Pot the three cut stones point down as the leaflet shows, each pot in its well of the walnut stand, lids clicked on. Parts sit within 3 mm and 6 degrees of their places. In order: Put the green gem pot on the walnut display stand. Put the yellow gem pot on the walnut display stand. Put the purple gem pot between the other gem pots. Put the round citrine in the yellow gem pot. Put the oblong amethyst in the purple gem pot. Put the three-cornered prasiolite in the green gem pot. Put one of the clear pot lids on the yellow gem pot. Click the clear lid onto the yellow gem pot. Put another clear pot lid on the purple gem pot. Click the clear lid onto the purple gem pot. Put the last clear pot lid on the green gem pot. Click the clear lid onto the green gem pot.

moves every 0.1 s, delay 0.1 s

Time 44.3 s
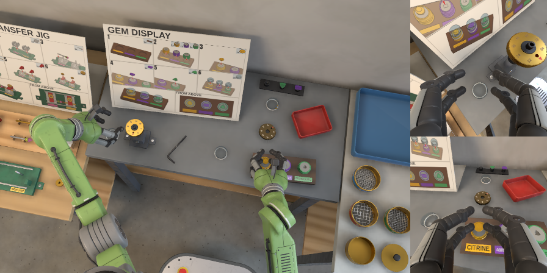C572 R548810333502561579600500498013t518485647i518515646m482516647r482484647e555787209 L428808359544582535562500422048t518532647i518468647m482468647r482532647e438771271

R501504498
R500503499t500494500i500505500m500497497r500502498
Rt500493500i500507500m500500497r500500498
Rm500501498r500499498
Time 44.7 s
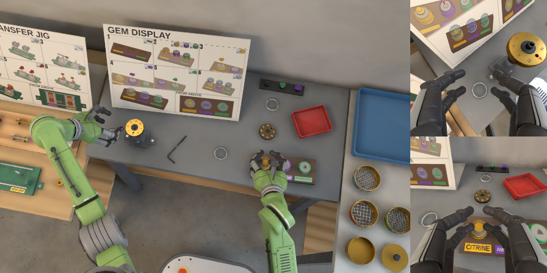C572 R548811333502561579600500498018t518483647i518517646m482516646r482484647e555787208 L428808359544582535562500422048t518532647i518468647m482468647r482532647e438771271

Rm500502499r500499499
Rm500502500r500498499
Rm500503500r500497500
Rm500503501r500497501
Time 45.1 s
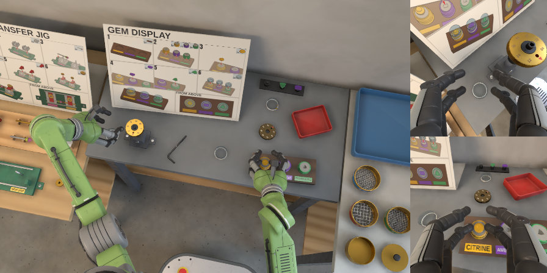C572 R548811333502561579600500498027t518479647i518522647m482518645r482482645e555787208 L428808359544582535562500422048t518532647i518468647m482468647r482532647e438771271

Rr500497501
Rm500502501r500498501
Rm500501501
hold
R501494500
R503485502
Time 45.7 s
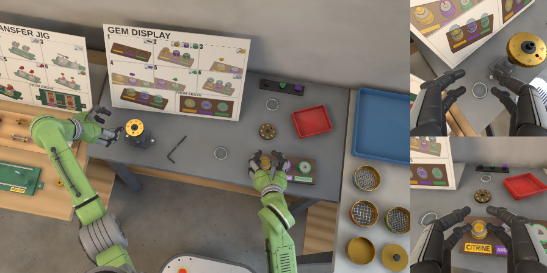C572 R548811333502561579600500498027t518479647i518522647m482521646r482479646e555787208 L428808359544582535562500422048t518532647i518468647m482468647r482532647e438771271

R506479510500501500500t500499500i500501500m500501500r500499500
R511478522500502499500
R516482533500502500500
R520486541500502500500
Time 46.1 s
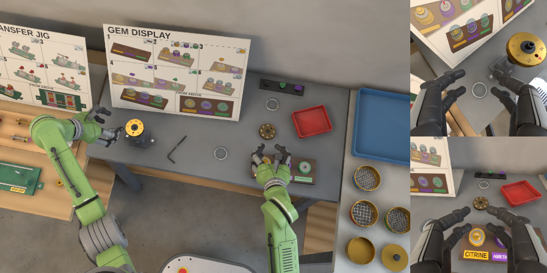C572 R551803340503561579600500496029t518478647i518522647m482522647r482478646e554786219 L428808359544582535562500422048t518532647i518468647m482468647r482532647e438771271

R522491544500502500500
R523495544
R523498544500501500500
R523499545501502500500
